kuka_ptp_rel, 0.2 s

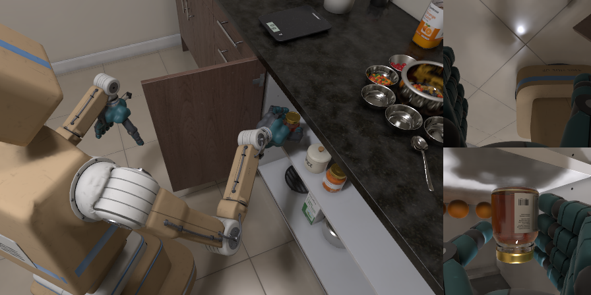R joints 21 26 92 -6 -48 -54, 729 -439 618, 84 -30 -46, 33 94 -1, 59, tips 0 -47 180, 43 38 184, 14 38 184, -14 38 184, -43 38 184. L joints 28 10 92 12 -116 99, 504 241 494, -12 0 -99, 0 -100 0, 156, tips 0 97 180, 43 -93 183, 14 -93 183, -14 -93 183, -43 -93 183. Torso joints 262. Camera -110 -536 1543, 55 26 -80, 40 -92 -2

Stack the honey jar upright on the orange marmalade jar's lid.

R: PTP_REL {A1 -1.34, A2 1.47, A3 3.74, A4 0.65, A5 -3.10, A6 1.10}
R: GRIP(44.1)
L: PTP_REL {A1 -0.02, A2 0.00, A3 0.05, A4 0.00, A5 -0.02, A6 0.00}
